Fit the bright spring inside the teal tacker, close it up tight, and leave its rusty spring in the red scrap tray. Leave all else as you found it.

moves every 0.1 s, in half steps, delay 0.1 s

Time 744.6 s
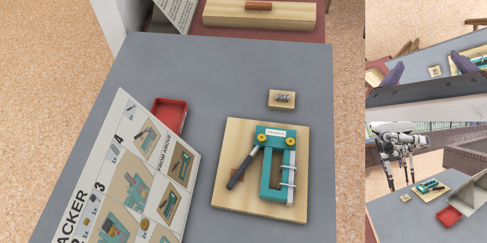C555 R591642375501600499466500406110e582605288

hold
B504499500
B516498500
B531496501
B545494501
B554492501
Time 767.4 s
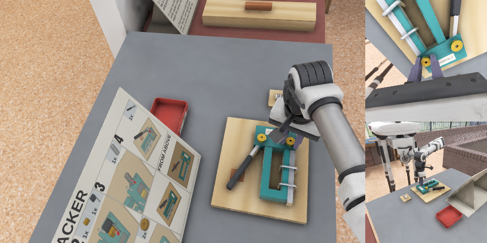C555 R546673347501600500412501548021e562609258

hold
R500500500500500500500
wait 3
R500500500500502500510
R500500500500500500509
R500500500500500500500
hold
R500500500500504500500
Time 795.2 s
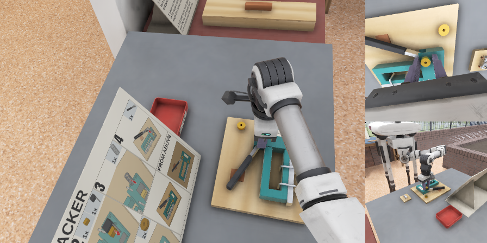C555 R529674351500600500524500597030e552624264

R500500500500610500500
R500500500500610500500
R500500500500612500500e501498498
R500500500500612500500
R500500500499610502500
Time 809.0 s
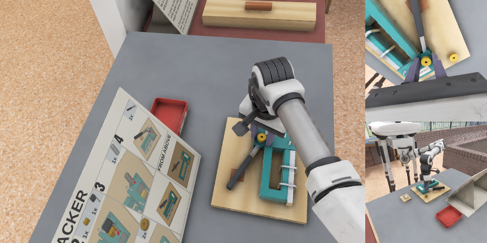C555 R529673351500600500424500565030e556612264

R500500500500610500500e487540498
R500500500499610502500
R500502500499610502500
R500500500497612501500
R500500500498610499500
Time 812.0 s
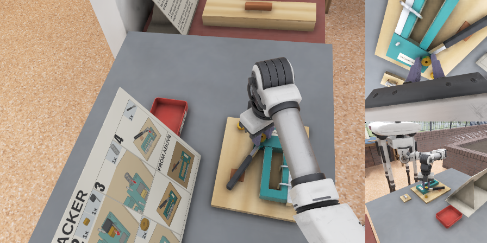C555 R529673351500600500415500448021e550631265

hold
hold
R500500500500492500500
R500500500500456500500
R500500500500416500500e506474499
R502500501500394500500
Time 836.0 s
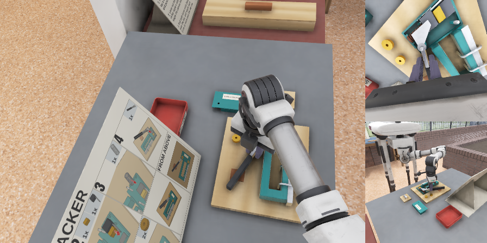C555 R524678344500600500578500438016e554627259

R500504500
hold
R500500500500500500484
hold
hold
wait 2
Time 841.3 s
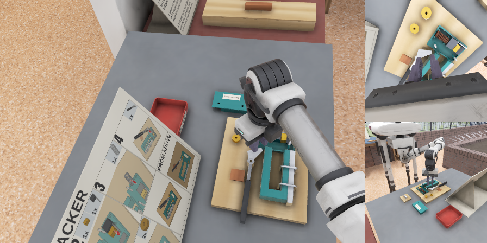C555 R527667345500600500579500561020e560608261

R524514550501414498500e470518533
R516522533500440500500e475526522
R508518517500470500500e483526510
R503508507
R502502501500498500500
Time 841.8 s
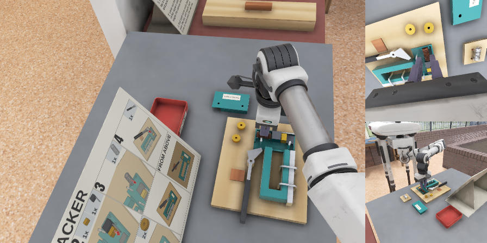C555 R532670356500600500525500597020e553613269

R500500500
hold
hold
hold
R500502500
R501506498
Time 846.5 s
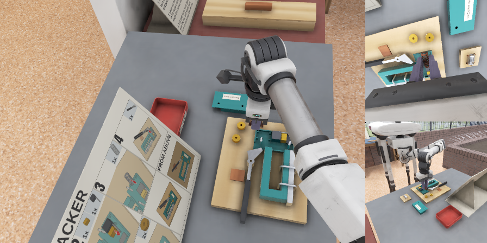C555 R524666359500600500524500597015e551611273

R396502541
R396502541
R396502541
R396502541
R397502542
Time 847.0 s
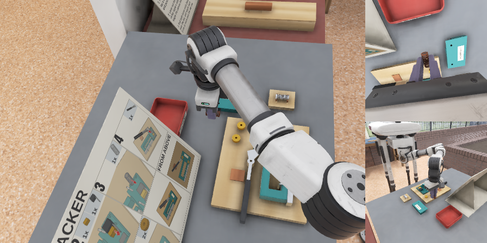C555 R497666370501600500524500597015e543615293

R404504539
R413506533
R438516524
R464522514
R485516504
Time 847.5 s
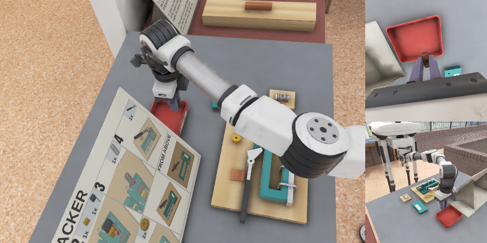C555 R475668379501600500524500597015e540621318

R494506501
hold
hold
R499516502
R498534503
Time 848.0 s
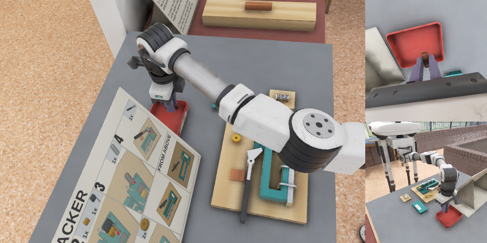C555 R473670380500600500524500597015e540622320

R497546505
R497546505
R498536503
R499524502500500500510
hold
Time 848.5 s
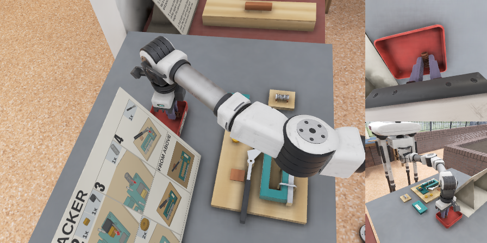C555 R472681381500600500524500597015e539628320

R499504502
hold
R500500500
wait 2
R500478500
R500456500
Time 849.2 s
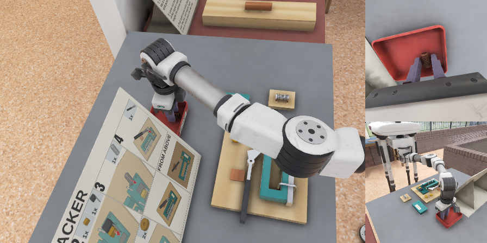C555 R472682381500600500524500597025e539628320

R502440501
R504442501
R519450503
R539464502500498500500
R569482505500496500500
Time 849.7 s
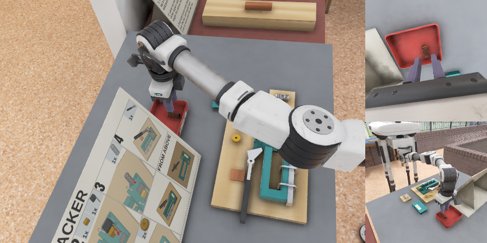C555 R473669381500600500524500597025e540622321

R592496507
R605502508500496500500
R608502508501496498500
R608502508501496498500
R608502508501496498500
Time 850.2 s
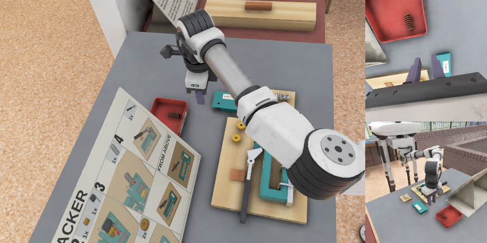C555 R497666383499600500521500598025e541616304

R609502511501494498500
R607502509e507490476
R608502508499496497500
R610502509499496497500
R607502509501496498500e496514495
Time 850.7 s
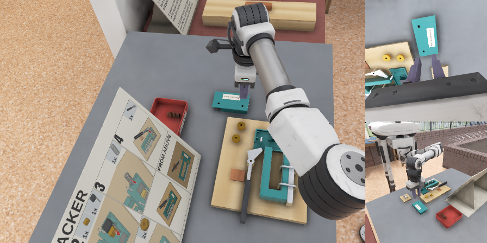C555 R525667385499600500517500599025e544612296

R600504509501496498500e493522500
R578514507e494514506
R553522504498498499500e497504508
R527518503
hold
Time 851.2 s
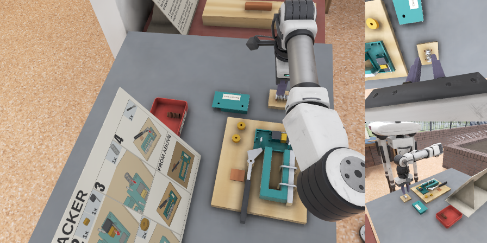C555 R547669386499600500514500599025e543613296

R500500500501500498500
hold
R500502500
R503510502500510500500
R505522503500520500500
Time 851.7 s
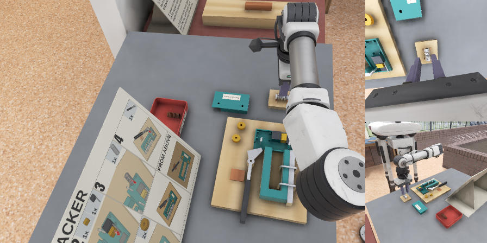C555 R548670386500600500514500599025e543614296

R505532503500516500500
R503538502
R502532501500502500500
R500522500
R500512500
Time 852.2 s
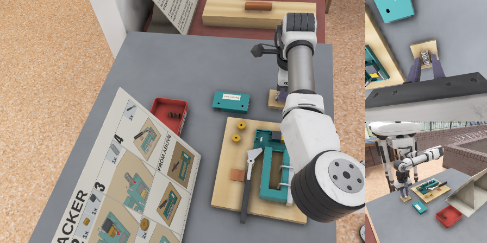C555 R549678387500600500524500597025e541618297

hold
R500500500
R500500500500500500494
hold
hold
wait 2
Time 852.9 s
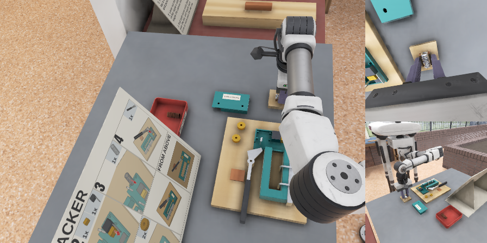C555 R549680387500600500524500597019e541619297

R500500500500500500494
hold
R500500500500500500495
hold
R500500500500500500495
R500500500500500500504
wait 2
R500488500
R500474500
R500454500
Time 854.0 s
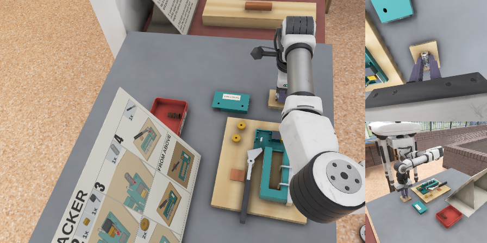C555 R549678387500600500524500597015e542617297

R498442496
R491448484
R482464469
R469482445
R460496427
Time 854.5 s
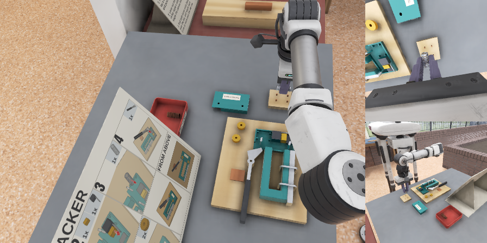C555 R547667384500600500524500597015e544613293

R454502414e518520420
R453504413
R454504421
R460506430
R472512452
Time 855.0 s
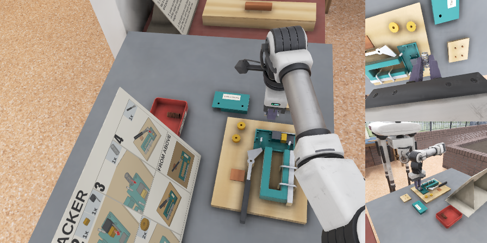C555 R536667363500600501524499597015e549617274

R485518473
R495514489
hold
R500500500
hold
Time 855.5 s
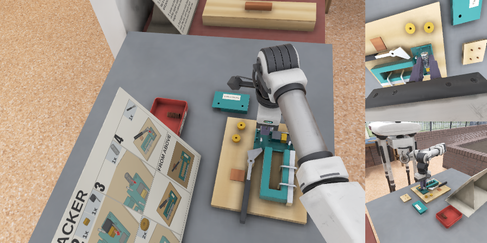C555 R532670356500600500524500597015e551619268

hold
R500504500
R500508500
R500512500
R500512500
R500510500
R500510500
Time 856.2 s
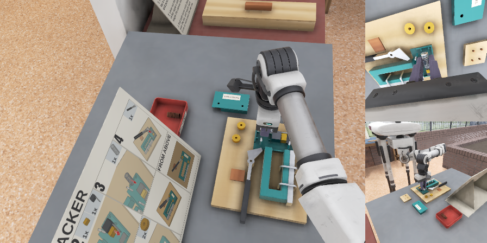C555 R532672356500600500524500597015e551620268

R500510500
R500510500
R500510500
R500510500
R500510500
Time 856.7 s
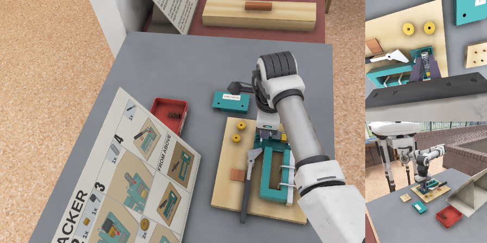C555 R532674356500600500524500597015e551621268

R500512500
R500512500
R500510500
R500510500
R500510500
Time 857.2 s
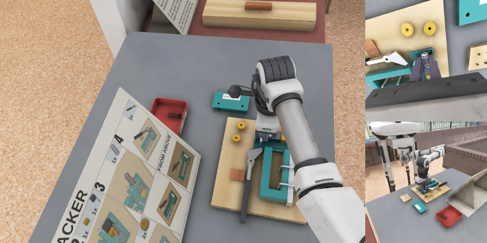C555 R532677356500600500524500597015e550623267

hold
R500500500
hold
hold
hold
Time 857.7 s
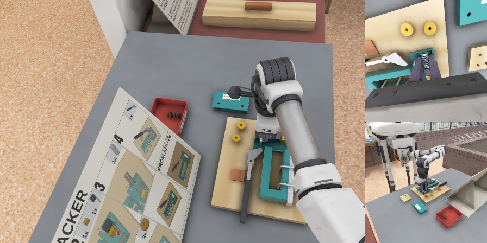C555 R532678356500600500524500597015e550623267

hold
hold
R500500500500500500510
R500500500500500500504
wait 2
R499496497
R500482500
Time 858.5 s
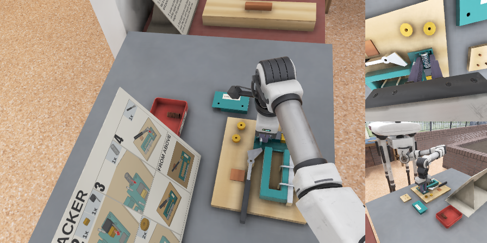C555 R532678356500600500524500597019e550623267

R499466502
R500458500
R499458494500508500497
R493464486500524500500
R486476471500548500500
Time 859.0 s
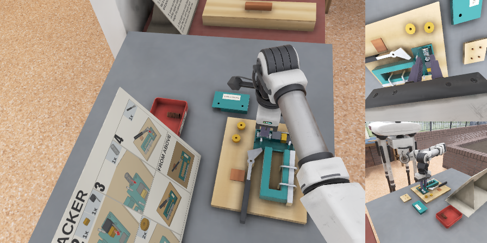C555 R532669355500600500528500596019e551619267

R476492453499578502500
R471502439497598501500
R469506435498606499500e525516456
R469506435498608499500e527508460
R469504435499608502500e531496461
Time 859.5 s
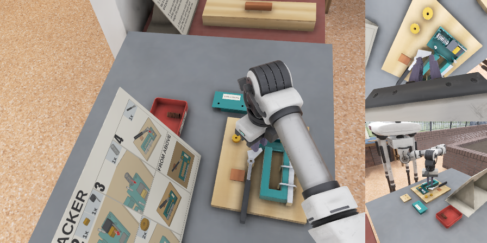C555 R524668340500600500592500539016e557624257

R471506442499600502500e528500466
R478504451500582500500
R485504466498558499500
R491504482498530499500
R498504496
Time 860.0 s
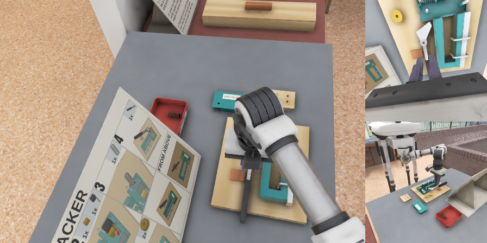C555 R519669329500600500598500478016e561626251

R500504500
hold
hold
hold
R500514500
R499530502
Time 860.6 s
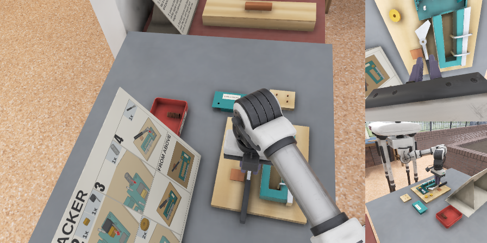C555 R519669329500600500597500477016e561626251

R501540503500502500500
R502540501
R500532500
R500522500
R500512500
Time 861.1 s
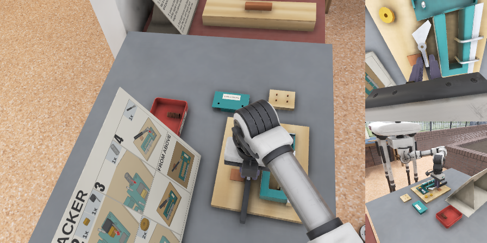C555 R519678329500600500597500476016e561630250

hold
R500502500502500501484
hold
hold
hold
